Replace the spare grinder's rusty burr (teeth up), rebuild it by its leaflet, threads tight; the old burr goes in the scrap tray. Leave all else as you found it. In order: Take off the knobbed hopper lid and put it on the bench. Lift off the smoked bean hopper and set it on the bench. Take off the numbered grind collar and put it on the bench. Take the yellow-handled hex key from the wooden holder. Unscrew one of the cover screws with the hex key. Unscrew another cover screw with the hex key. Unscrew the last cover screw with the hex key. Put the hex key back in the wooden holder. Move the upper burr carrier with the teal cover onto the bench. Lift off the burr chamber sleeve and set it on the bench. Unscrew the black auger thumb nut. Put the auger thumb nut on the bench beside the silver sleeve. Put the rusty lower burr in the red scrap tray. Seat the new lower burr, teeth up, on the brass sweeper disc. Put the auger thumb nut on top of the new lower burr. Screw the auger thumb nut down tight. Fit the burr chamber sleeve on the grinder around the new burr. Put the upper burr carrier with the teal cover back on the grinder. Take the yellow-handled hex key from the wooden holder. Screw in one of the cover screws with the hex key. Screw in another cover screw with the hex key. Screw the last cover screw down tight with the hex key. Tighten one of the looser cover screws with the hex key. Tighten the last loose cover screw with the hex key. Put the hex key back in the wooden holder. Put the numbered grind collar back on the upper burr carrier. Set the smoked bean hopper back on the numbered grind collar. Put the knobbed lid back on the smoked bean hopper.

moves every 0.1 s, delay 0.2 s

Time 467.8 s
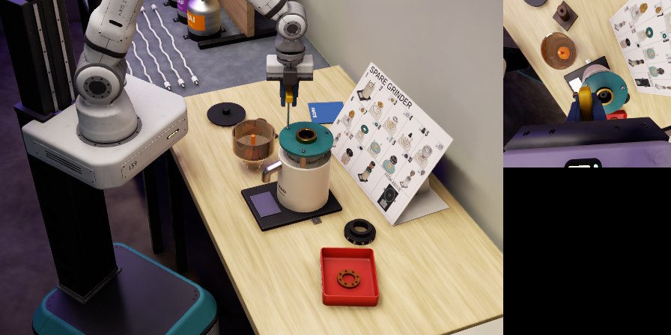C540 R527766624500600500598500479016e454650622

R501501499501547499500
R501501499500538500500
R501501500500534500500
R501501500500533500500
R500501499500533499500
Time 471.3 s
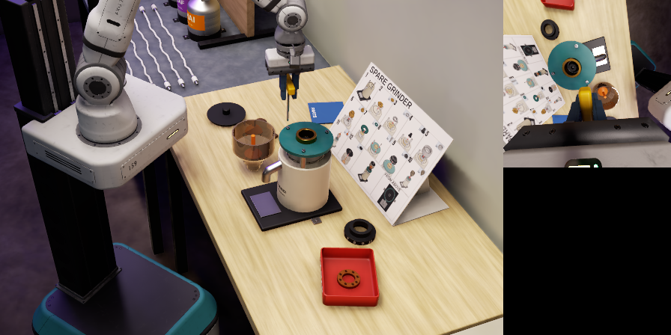C540 R526760628500600500404500473016e449648624

R487519547500459500500
R488521546500459500500
R488523545500459501500
R488525544501459501500
R489528543501459500500
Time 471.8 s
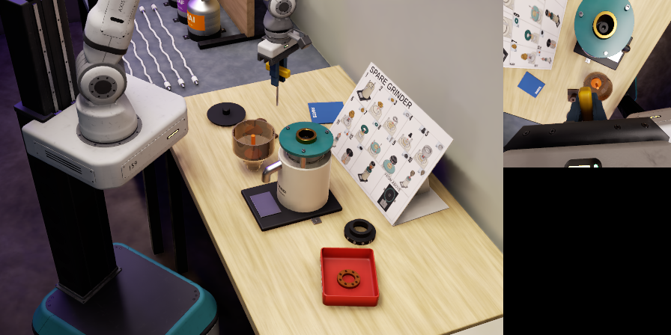C540 R520767651501600499447500415016e451650633

R489529541501459500500
R489530540500459500500
R490533538500460500500
R491536534500460500500
R493536528501463500500
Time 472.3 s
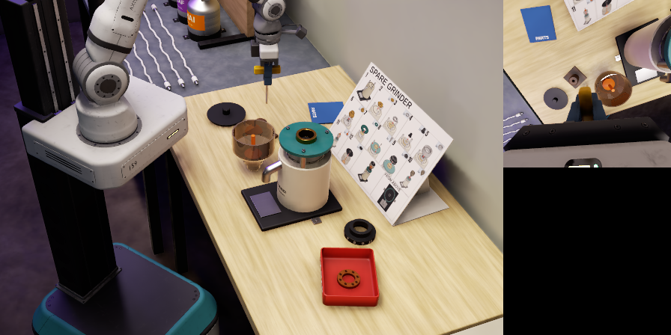C540 R513783674500600500520500402016e460657646

R496531517501472500500
R498525508500481499500
R499517502500491499500
R499511500
hold
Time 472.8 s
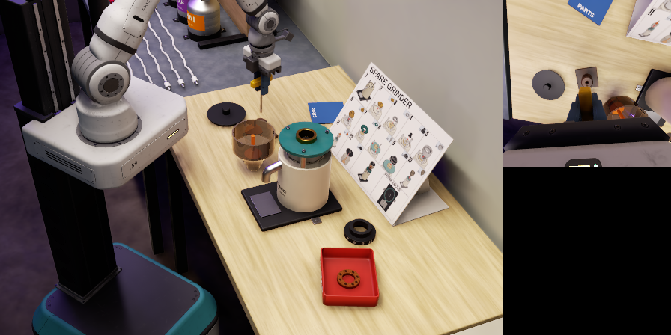C540 R511800684500600500567500426016e467665656

R500501500500500500500
hold
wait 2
R499505499
R499510498
R499512498
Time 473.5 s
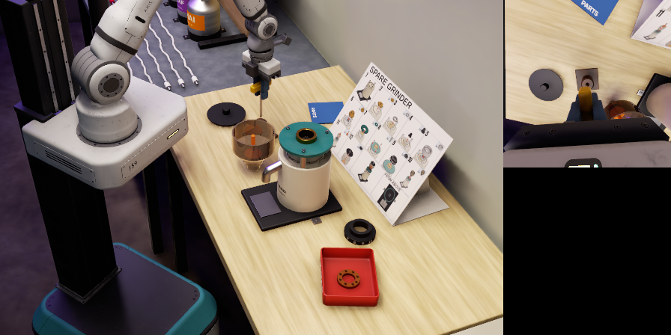C540 R511802684501600500567500426016e468665656

R500512499
R500514500
R500517500
R500520500
R500521500
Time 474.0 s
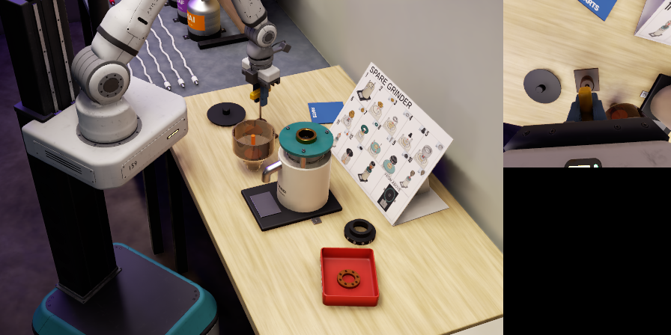C540 R510808684500600500567500426016e471669658

R500516500
R500509500
R500503500
hold
hold
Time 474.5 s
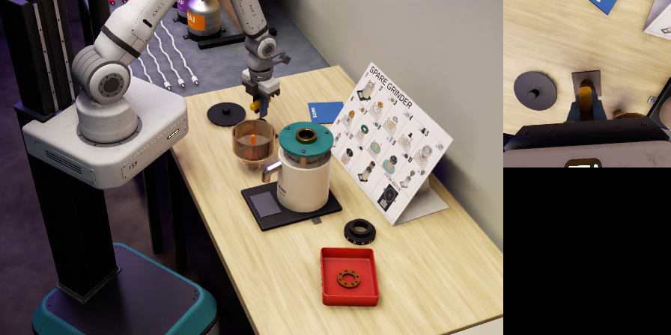C540 R511817684501600500567500426016e476675661

R499500500500499501518
hold
R500500500500500500500
hold
hold
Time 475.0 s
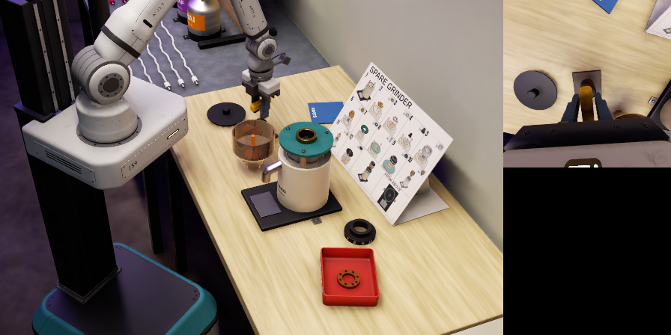C540 R511817684500600500568500426034e477675661

hold
hold
hold
R500489499
R500477499
R500464499
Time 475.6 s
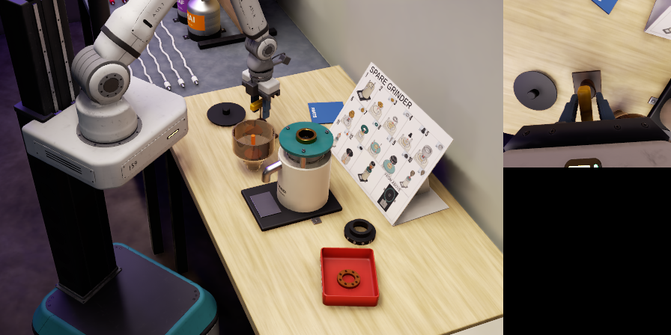C540 R510817684500600500568500426034e477675661

R502455498500501500535
R508452489500502500500
R513454478500503500500
R519459469500504501500
R522464465500504501500
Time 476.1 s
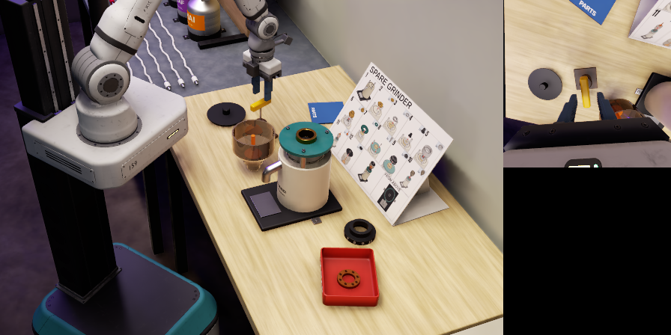C540 R513796680500600500566500425046e465661650

R524469462500503500500
R524472459499503500500
R526474458499503500500
R527477457499503500500
R527480456500504500500
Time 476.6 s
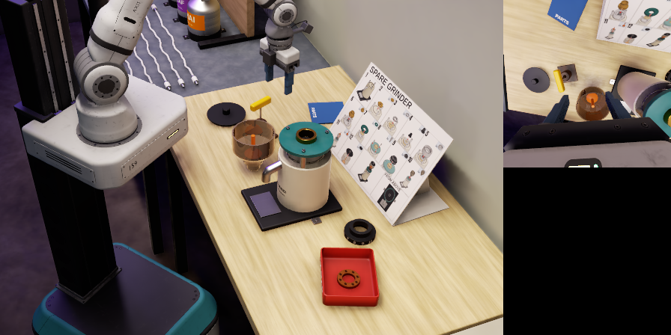C540 R523779663500600501561501421069e461656639

R527483455500504500500
R528486455499503500500
R528489454499503500500
R529493453499503499500
R529496453500504499500
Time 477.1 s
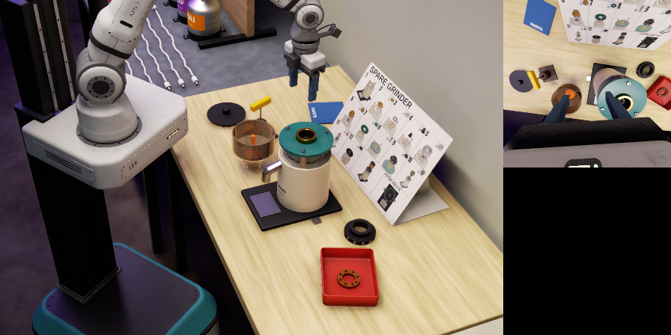C540 R538769639499600501556501417069e464656628

R528501453500504500500
R528506454499503500500
R528512454499503500500
R527518456500504500500
R526525459500504499500
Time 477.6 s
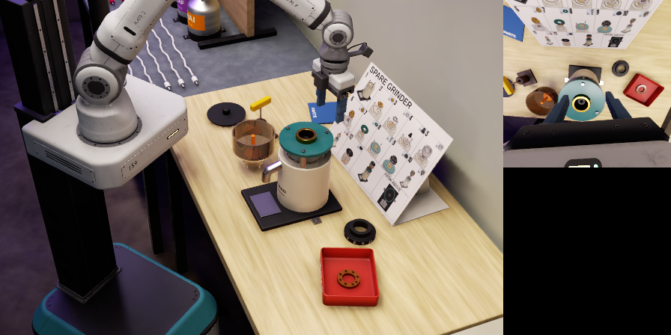C540 R555768612500600500551501414069e477664615

R524531462499503499500
R521537466499503499500
R518542471500503500500
R514546476500504500500
R512550481499504499500
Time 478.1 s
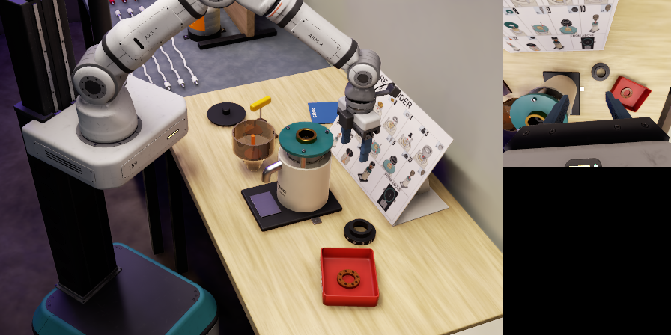C540 R568784591500600500545501411069e491681605

R509552486499503499500
R506553490500503500500
R504551493500503500500
R502547496500503499500
R501536498500503499500
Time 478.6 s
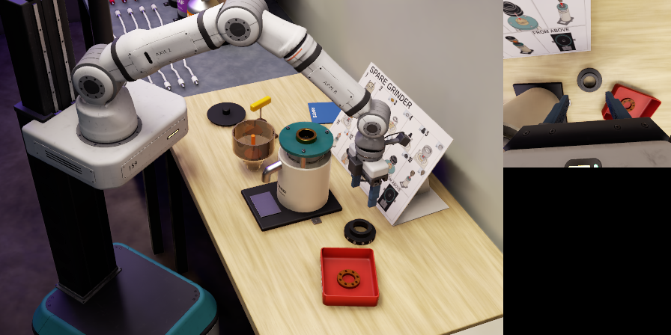C540 R573809583499600500540501408069e500696600

R500523499
R500511500
hold
hold
hold
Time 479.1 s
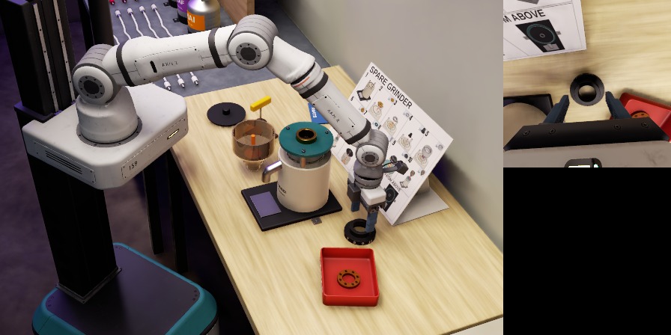C540 R574826582500600501536501407069e505708598

hold
R499506500
R499512500
R499515500
R500513500
R499511500
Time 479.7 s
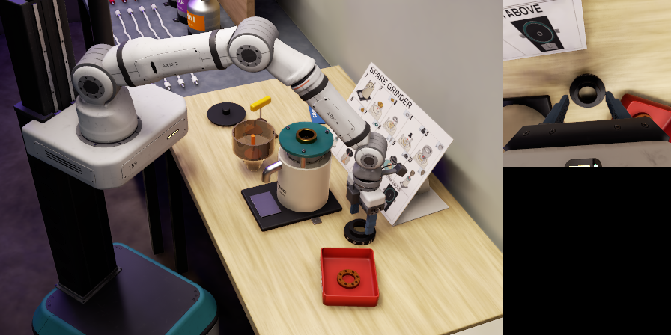C540 R574829582500600500536500407069e506710598

R500508500
hold
hold
R499500500500500500483
hold
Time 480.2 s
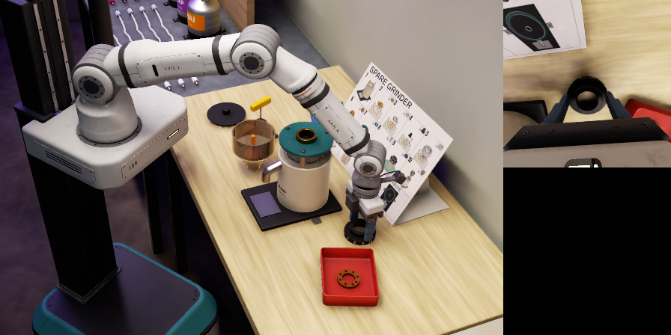C540 R574834582500600500536500407069e507713597

hold
hold
hold
hold
R500493500
R500486500
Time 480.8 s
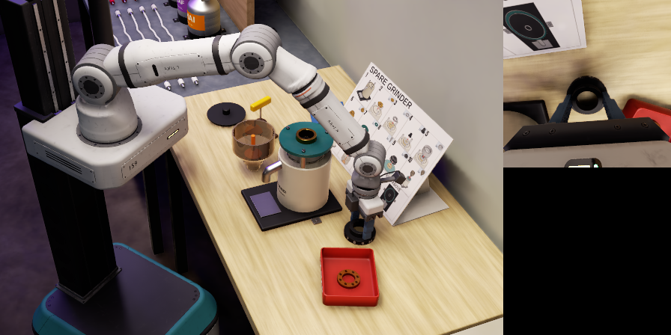C540 R574834582500600500536500407056e507713597

R500474500
R500464501
R498454502
R496447503
R495444505
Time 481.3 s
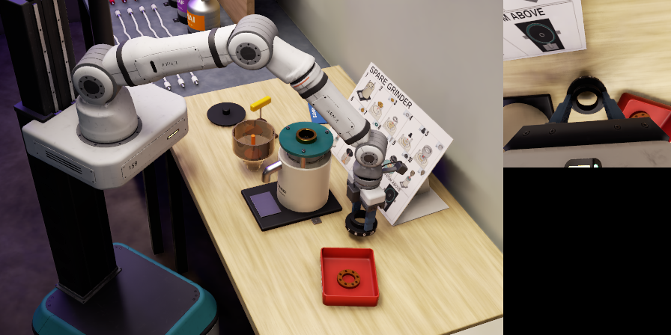C540 R574821582500600500536500407056e503702599

R493445507
R490446509
R488446512
R485448515
R481451518
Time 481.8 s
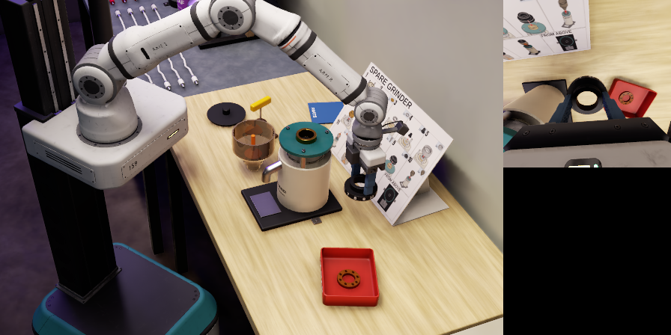C540 R570792585500600500536500407056e492682603

R477455521
R473459525
R469466529
R465475533
R463489536
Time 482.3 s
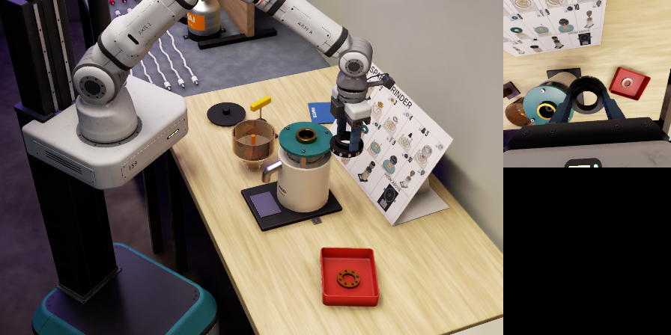C540 R558768596500600500536500407056e475664611

R463504535
R470520528
R479530519
R489529510
R496521504
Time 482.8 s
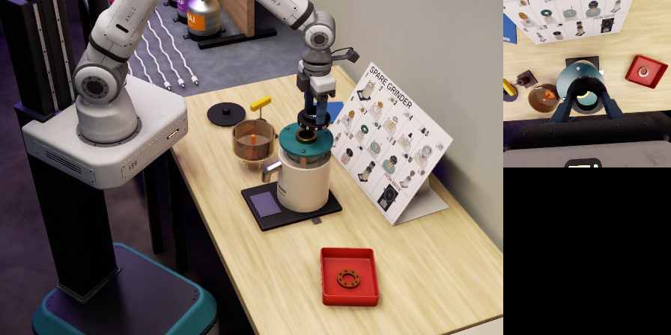C540 R540769613500600500536500407056e465656618

R499511501
hold
hold
hold
hold
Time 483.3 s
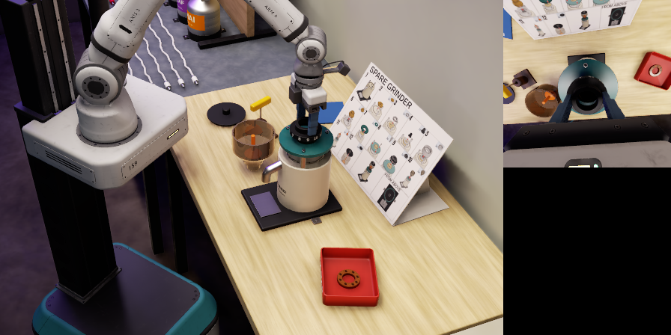C540 R538777615500600500536500407056e467658618

hold
R500501499
R500504499
R500505500
R500505500
R500505500
R500505500
R500505500
